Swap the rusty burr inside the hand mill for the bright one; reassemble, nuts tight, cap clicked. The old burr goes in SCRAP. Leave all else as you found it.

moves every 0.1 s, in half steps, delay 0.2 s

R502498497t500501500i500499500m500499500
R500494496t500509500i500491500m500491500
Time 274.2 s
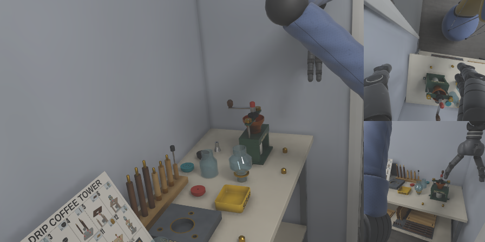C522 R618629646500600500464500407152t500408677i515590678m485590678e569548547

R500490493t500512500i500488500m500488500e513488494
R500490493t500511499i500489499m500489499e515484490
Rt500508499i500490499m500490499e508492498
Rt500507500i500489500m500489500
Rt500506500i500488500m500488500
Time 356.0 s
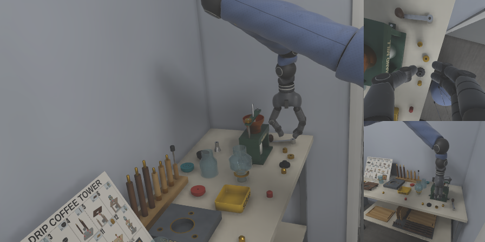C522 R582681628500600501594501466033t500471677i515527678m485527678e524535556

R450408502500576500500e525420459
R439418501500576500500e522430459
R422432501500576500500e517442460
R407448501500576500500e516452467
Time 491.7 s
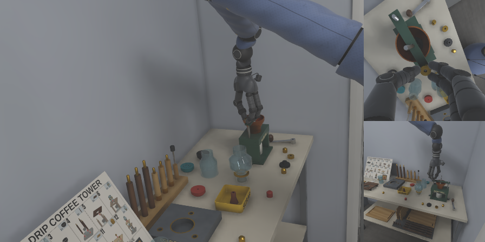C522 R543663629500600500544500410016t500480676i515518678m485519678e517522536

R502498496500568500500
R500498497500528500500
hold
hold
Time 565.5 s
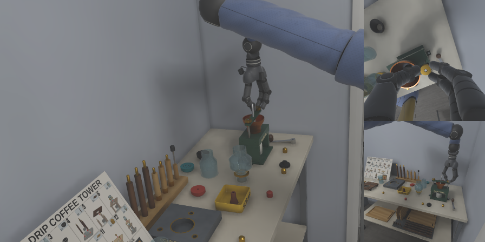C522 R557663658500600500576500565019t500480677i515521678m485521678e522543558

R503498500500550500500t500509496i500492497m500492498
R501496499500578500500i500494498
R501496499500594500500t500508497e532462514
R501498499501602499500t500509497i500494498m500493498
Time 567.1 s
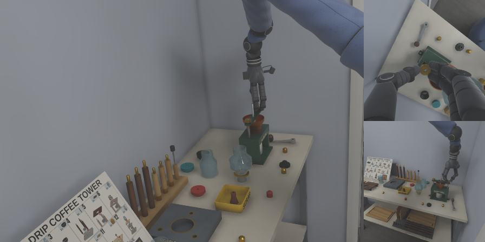C522 R558663659500600500506500400018t500479677i515519678m485520678e546516563

R499496496500404500500t500498499i500504500m500504500
R500494497499394501500t500498500e463552504
R502494496499392501500t500498500
R503496497499394501500
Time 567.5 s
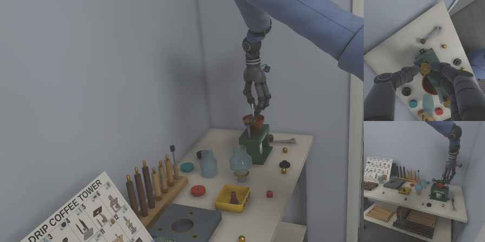C522 R557663659500600500558500419025t500476676i515523678m485523678e538522561

R503498497499396501500t500499500i500501500m500501500e471554507
R502498496499396501500t500503500i500497500m500497500
R502496496499396501500t500504500i500496500m500496500
R502498496500396500500m500496500e477556507
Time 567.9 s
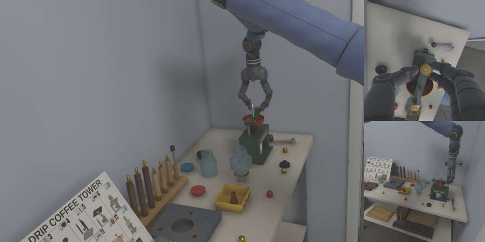C522 R557663658500600500599500483027t500474676i515524678m485524678e530531560

R503498497500396500500t500504500i500495500m500496500
R504498496499400501500t500504500i500501500m500501500
R503498497499434501500t500501500
R503498497500480500500t500502499i500497499m500498499
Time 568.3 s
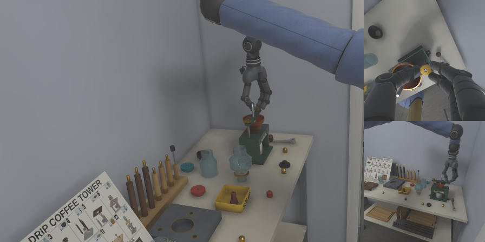C522 R557663658500600501582499557019t500479676i515520678m485520678e523542559

R503496497500526500500t500505497i500494498m500493498
R501496499500562500500e525474515
R503496500500586500500t500506498i500495498m500493498
R501496499501600501500t500507498i500495499m500493498
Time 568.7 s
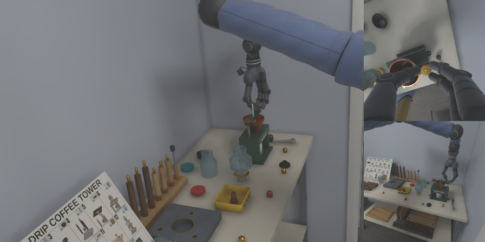C522 R557663658500600500579500561018t500480676i515519677m485520678e522545559

R501498499503604500500t500508498i500495499
R501498499501604499500e536462513
R500498497501606499500
R502498496500606500500m500493498
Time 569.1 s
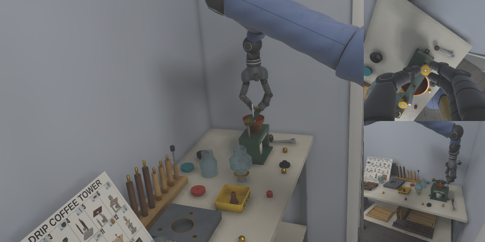C522 R557663659500600500600500493016t500480676i515518677m485520678e527536560

R502498496500606500500
R502498496501610499500e547460519
R504498496501610499500
R500500494501606499500
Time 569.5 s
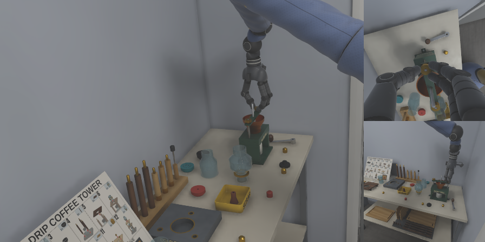C522 R557663659500600500566500425016t500480676i515519678m485519678e536525561

R500500494501580499500
R500498494500540500500
hold
hold
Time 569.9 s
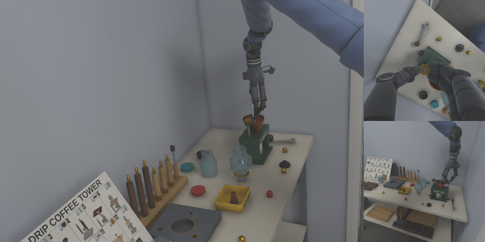C522 R558663659500600500506500400016t500479676i515518677m485518677e545517563

R499498496500496500500t500507497i500498499m500496499
R499498496500488500500t500502499i500499500m500499500
R499496496500462500500t500499500i500501500m500501500
R499494496501432501500t500498500i500502500m500502500
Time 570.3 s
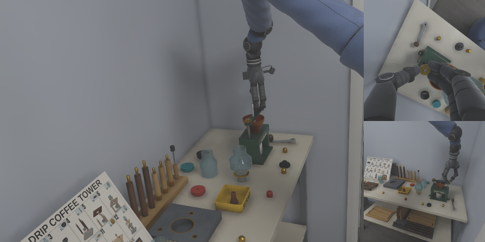C522 R558663659500600500506500400017t500479676i515518677m485519678e545516563

R499494496500408500500t500497500i500504500m500504500e466544501
R499496496499396501500t500497500i500503500m500504500
R500496497499392501500i500502500
R501496499499394501500i500501499
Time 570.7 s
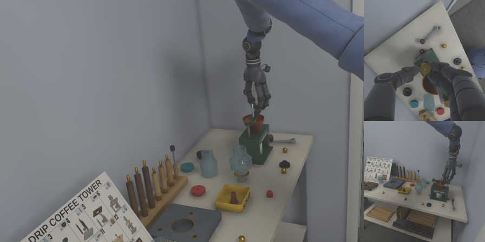C522 R557663659501600500556500417023t500476676i515522678m485521678e539521561

R503496497499394501500
R503496494499394501500t500503500i500498500m500498500e474554507
R503498494499396501500t500505500i500497501m500496501
R502498496500396500500t500505500
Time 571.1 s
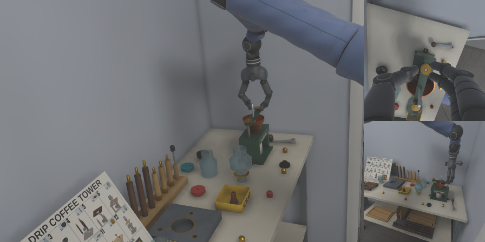C522 R557663659500600500598500482027t500474677i515523677m485523678e530532560

R503498497500396500500t500505500i500496500m500495500e481554509
R503498497499400501500t500505500i500499500m500499500
R503498497499432501500t500501499m500498499
Rt500504498i500496498m500495498
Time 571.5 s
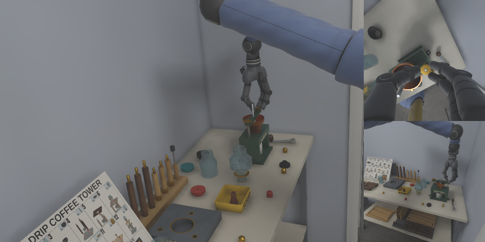C522 R557663658500600500583499555019t500479677i515521678m485520679e523542559

R503496497500520500500t500508497i500493498m500492498
R501496499500560500500t500510496i500492497m500491497
R501496499500586500500i500494498e529466514
R501498499501598501500t500508497
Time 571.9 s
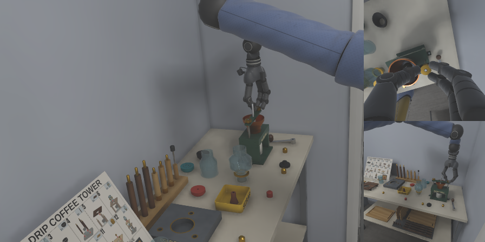C522 R557663658500600500578500562017t500480676i515519678m485520678e522545559

R503498497503604500500t500509497i500496499m500490497
R501498499501606499500e536462516
R500500497500608500500
R502500496500608500500i500498500m500489496
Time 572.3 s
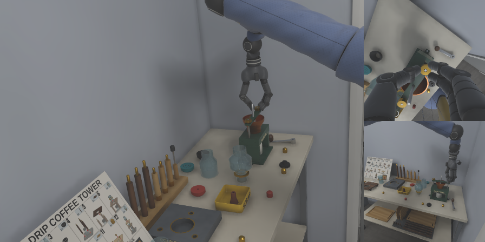C522 R557663659500600500600500496015t500481676i515517677m485520678e527536560

R503500497501608499500
R502502496501610499500e546462518
R502502493500610500500
R503504494500608500500
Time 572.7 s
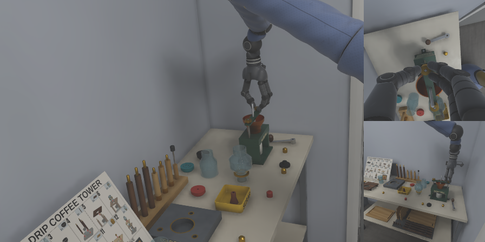C522 R557663659500600500568500426015t500481676i515516677m485520678e535526561

R500504494500586500500
R500504494501546499500t500505499i500501501m500495499
Rt500503499i500501501m500500501
R500506494
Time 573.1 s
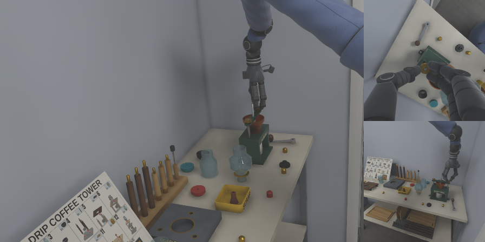C522 R557662659500600500507500400013t500481676i515517677m485516677e545517563

hold
Rt500503499i500501500
Rt500501500i500500501
Rt500499500i500501500m500501500
Rt500497500i500503500m500503500
Rt500496500i500505500m500504500
Rt500493500i500510501m500508500
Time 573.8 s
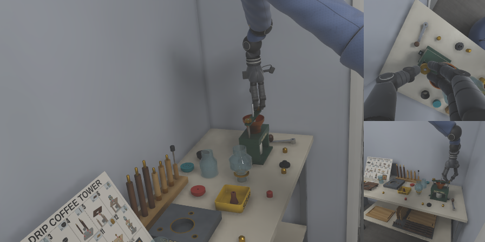C522 R558662659501600500505500400016t500479676i515516677m485517678e545516563

Rt500493500i500511502m500509500
Rt500496500i500509501m500506500
Ri500503501m500504501
hold
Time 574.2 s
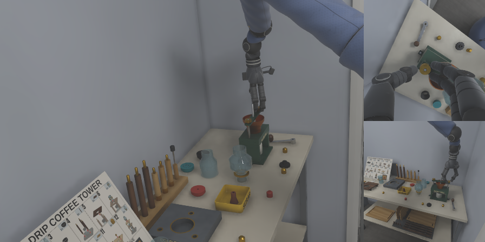C522 R557663659500600500505500400031t500471676i515526677m485525677e544517563

R502490496500484500500t500498500i500501500m500506500
R500478497500450500500m500506500
R499470493500420500500m500503500e473524495
R495474480499406501500m500499500
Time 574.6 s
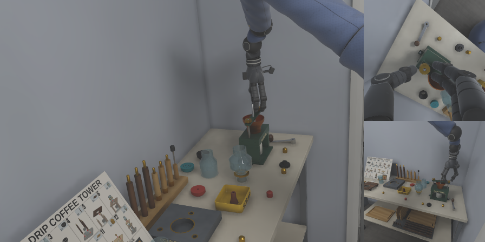C522 R557662659500600500514500401036t500470676i515529678m485529678e544517563

R491482470499402501500
R489490464499400501500
R483496458500416500500
R478498447500456500500
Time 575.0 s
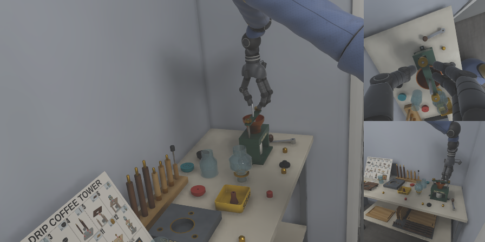C522 R555658654500600500574500433038t500469676i515529678m485530678e535521557

R473496438e470498465
R471496429499498501500e474490459
R470496432497486500500t500501500i500499500m500499500e469500458
R476496447499460499500t500504499i500497499m500497499e466516466
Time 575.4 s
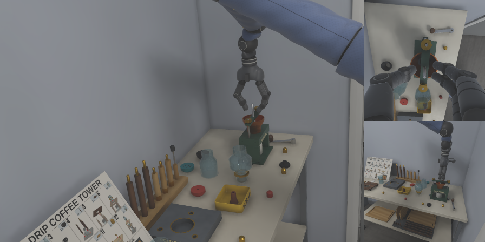C522 R550658643500600501590500457038t500469676i515529678m485530678e524524547

R481498461500434500500t500501500i500499500m500499500
R483498467499414501500t500504499i500497499m500497499
R487502468497410500500t500500501i500500501m500500501
R491508476497418500500t500504500i500497500m500497500e471546492
